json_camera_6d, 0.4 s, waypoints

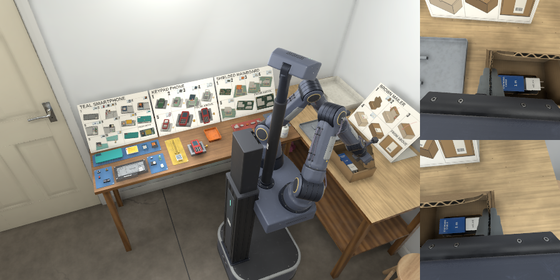R 834 107 1687, 61 40 68, 32 66 -68, 2. L 766 -30 1825, 62 40 68, 29 68 -67, 2. Base. Camera 1423, -1 -71 -70
{"right": {"position": [0.834, 0.107, 1.687], "rotation": [0.724, -0.632, -0.276, 0.321, 0.663, -0.677], "gripper": 0.002}, "left": {"position": [0.766, -0.030, 1.825], "rotation": [0.731, -0.610, -0.304, 0.292, 0.683, -0.669], "gripper": 0.002}, "base": [0.000, 0.000, 0.000]}

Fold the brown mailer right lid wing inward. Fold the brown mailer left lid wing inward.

{"right": {"position": [0.834, 0.108, 1.689], "rotation": [0.724, -0.630, -0.281, 0.321, 0.668, -0.671], "gripper": 0.031}, "left": {"position": [0.765, -0.030, 1.826], "rotation": [0.732, -0.610, -0.303, 0.296, 0.686, -0.665], "gripper": 0.000}, "base": [0.000, 0.000, 0.000]}
